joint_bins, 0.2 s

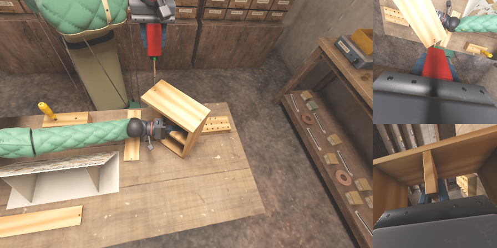R joints 52 34 -99 105 -74 -31 38, 677 107 158, 58 81 0, 0 0 -100, 15. L joints 90 39 -78 134 -82 99 70, 518 65 511, 0 0 -100, -42 -91 0, 42. Torso joints 887. Base. Camera 950 -182 868, -35 39 -85, 58 80 13

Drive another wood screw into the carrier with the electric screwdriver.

128 128 128 128 128 128 128 0 128 128 128 128 128 128 128 74 128 128 128 128
